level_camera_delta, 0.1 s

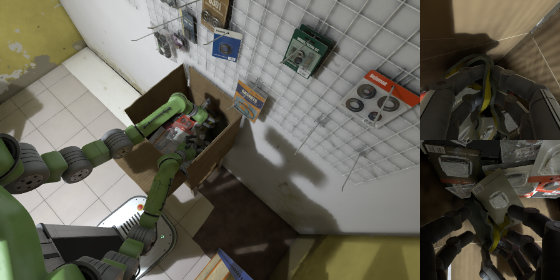R -30 1098 425, 49 59 65, -80 0 60, 44, tips 18 -30 147, 18 30 147, -18 30 147, -18 -30 146. L 55 1058 534, 69 73 2, 34 -30 -89, 1, tips 18 7 147, 18 -10 148, -18 -9 147, -18 9 147. Camera 1913, 3 93 37, 100 -3 0

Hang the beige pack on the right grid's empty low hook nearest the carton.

R500500500500499499501t500500500i500500500m500500501r500500501 L500499500500500500499t500466477i500547465m500545465r500455465
